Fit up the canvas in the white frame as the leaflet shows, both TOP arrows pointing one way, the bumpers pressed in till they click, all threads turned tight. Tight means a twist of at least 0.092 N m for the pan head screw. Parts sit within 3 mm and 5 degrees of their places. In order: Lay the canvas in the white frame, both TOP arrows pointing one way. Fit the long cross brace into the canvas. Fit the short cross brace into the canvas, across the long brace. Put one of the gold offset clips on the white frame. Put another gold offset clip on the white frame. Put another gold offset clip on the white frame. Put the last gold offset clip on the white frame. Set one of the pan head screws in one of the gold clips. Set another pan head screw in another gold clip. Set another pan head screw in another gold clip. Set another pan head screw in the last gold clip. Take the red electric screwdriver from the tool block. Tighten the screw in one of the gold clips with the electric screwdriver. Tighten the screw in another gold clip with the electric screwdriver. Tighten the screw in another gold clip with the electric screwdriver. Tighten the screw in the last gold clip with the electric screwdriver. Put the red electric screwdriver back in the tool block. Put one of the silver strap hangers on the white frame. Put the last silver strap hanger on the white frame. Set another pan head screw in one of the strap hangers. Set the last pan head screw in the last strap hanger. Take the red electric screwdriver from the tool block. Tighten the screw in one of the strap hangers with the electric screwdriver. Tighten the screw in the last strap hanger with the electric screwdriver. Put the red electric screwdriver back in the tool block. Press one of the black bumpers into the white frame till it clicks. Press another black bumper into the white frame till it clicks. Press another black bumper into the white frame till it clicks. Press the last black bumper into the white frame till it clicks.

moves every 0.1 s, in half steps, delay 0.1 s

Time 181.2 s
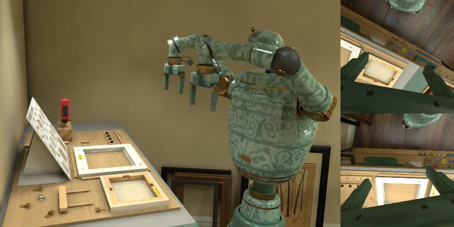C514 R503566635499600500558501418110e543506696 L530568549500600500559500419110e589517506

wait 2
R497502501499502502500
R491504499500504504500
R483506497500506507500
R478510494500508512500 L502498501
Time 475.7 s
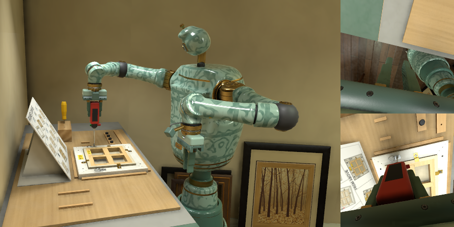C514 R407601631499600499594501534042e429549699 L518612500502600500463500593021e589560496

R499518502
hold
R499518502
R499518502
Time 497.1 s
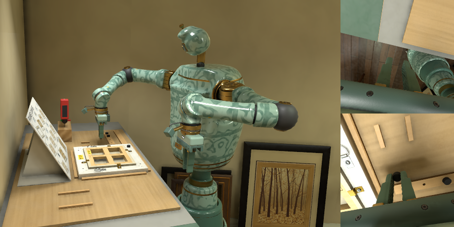C514 R408635650501600499468501595015e434557713 L518612500502600500463500593021e589560496

R453486391e456494397
R452484388
R456486397496498502500
R460490407
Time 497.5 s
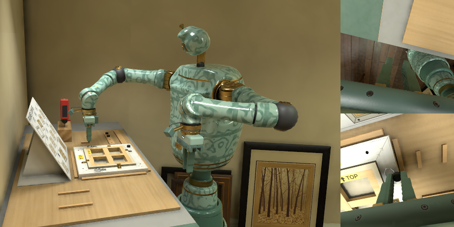C514 R399632630501600499468501595015e427556695 L518612500502600500463500593021e589560496

R469498431499500502500
R482506457
R490510478
hold
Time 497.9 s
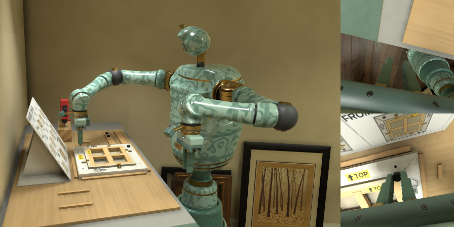C514 R393633616500600499468501595015e425558678 L518612499502600500464500593021e589560496

hold
hold
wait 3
R501500503
hold
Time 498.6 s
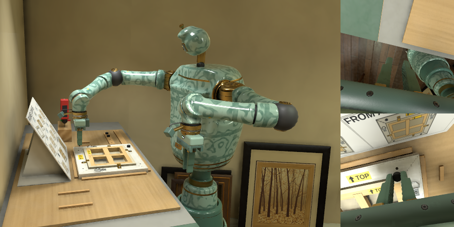C514 R393633616500600498468501595015e425558678 L518612500502600500463500593021e589560496

hold
hold
R496514500
R492528498
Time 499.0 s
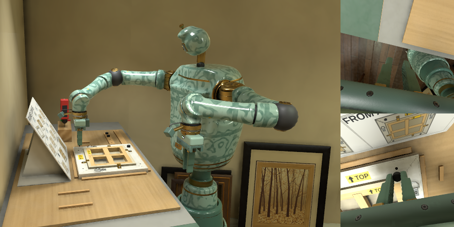C514 R393633617500600498468501595015e425558678 L518612500502600500463500593021e589560496

R495528497
R497518498
R500508500
hold
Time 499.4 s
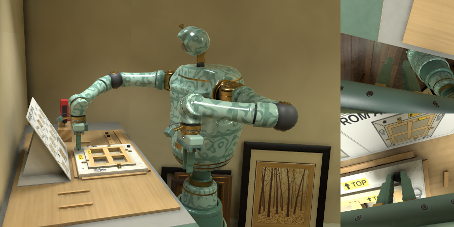C514 R391638616500600499468501595015e425561676 L518612500502600500463500593021e589560496

hold
R500508500
R500514500
R500518500
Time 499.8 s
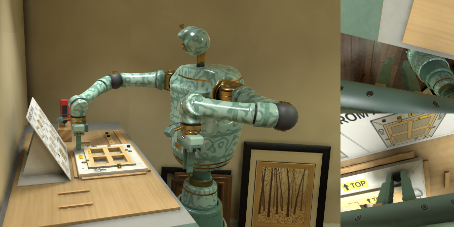C514 R391639616500600499468501595015e425562676 L518612500502600500463500593021e589560496

R500522500
hold
R499520502
R499510502
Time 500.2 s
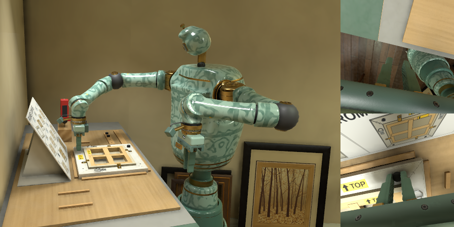C514 R391640616499600498468501595015e425562676 L518612500502600500463500593021e589560496

R499502502
R499500502
hold
hold
R500500500500500500515
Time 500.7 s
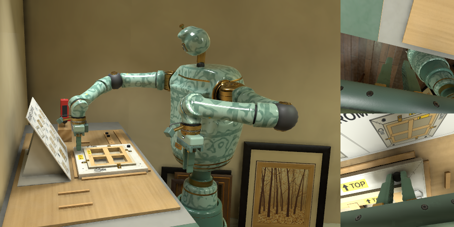C514 R391640616500600498468501595015e425562676 L518612500502600500463500593021e589560496

hold
hold
R500498500
R503490506
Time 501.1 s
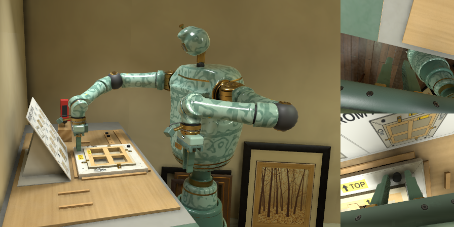C514 R391640616500600499468501595030e425562676 L518612500502600500463500593021e589560496

R506478517
R512474539500500500505
R520482565
R527488588
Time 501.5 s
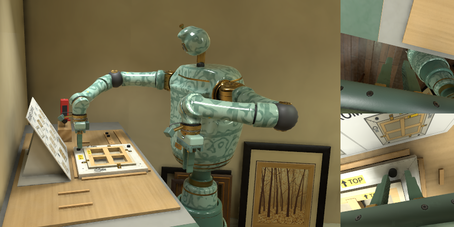C514 R393636620500600498468501595034e425560681 L518612499502600500463500593021e589560496

R532492607
R536492616
R537492617
R538494620
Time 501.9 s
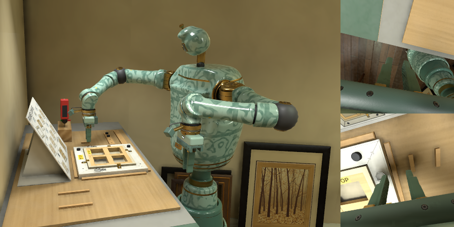C514 R399634640499600498468502595035e430557702 L518612500502600500463500593021e589560496

R537494617
R537494617
R537494617
R533496610
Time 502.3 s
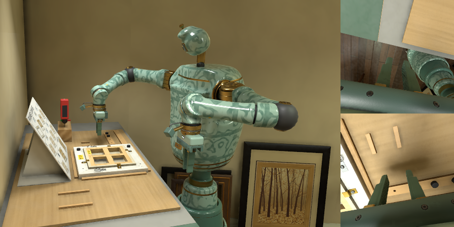C514 R407633665499600498468502595035e443557725 L518612500502600500463500593021e589560496

R530498599
R525504575
R516512547
R509514524
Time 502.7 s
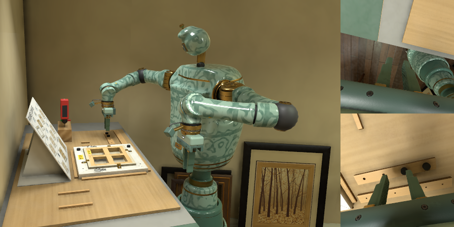C514 R414633686499600498468502595035e460560740 L518612500502600500463500593021e589560496

hold
hold
hold
R499522502
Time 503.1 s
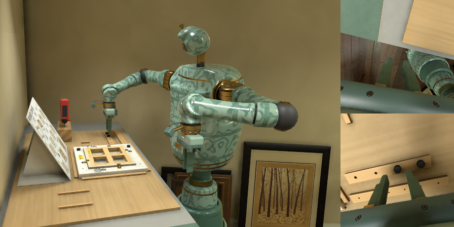C514 R415635688500600499468501595035e461561740 L518612500502600500463500593021e589560496

R498542503
R498544503
R500530500
R502516501
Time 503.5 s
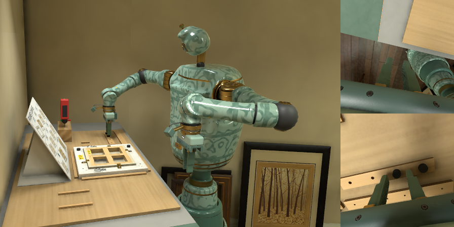C514 R414642688500600499468501595035e458561739 L518612500502600500463500593021e589560496

R500504500499500502465
R500498500
hold
hold
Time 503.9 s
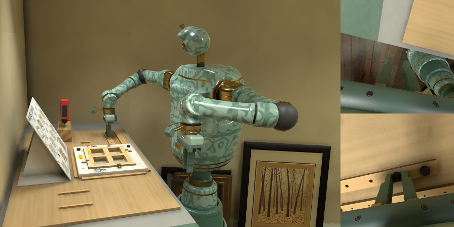C514 R414643688499600498468501595016e458561739 L518612500502600500463500593021e589560496

R500498500
R500488500
R501478498
R501476487
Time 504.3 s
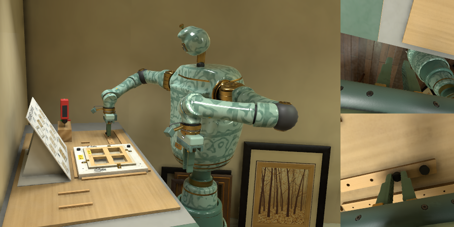C514 R414641688499600498468501595016e459561739 L518612500502600500463500593021e589560496

R500476468
R499478432
R500480402e432484446
R500482382
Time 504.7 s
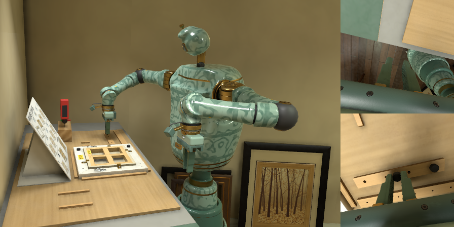C514 R414637678499600498468501595016e455560737 L518612500502600500463500593021e589560496

R499480376
R502482371
R500480370
R500482370
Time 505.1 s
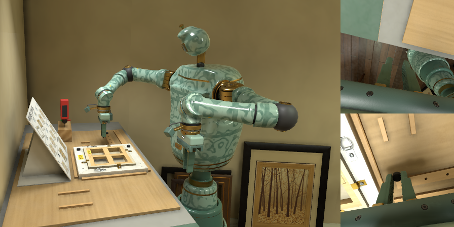C514 R414633651500600499468501595016e438556719 L518612500502600500463500593021e589560496

R502484371
R502488371e461492382
R502492371
R500494370
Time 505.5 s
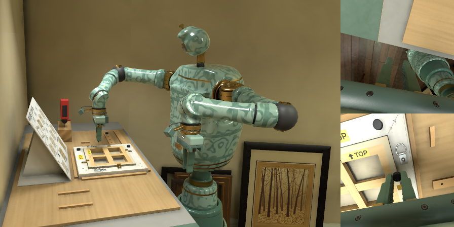C514 R413630624500600499468501595016e427554695 L518612500502600500463500593021e589560496

R500498370
R500500370
R498502369
R499500367
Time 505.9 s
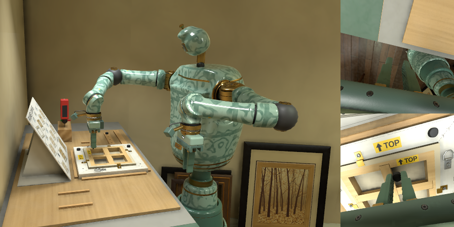C514 R413630597501600499468501595016e425555669 L518612500502600500463500593021e589560496

R499502372
R500502379
R498506397
R499510427
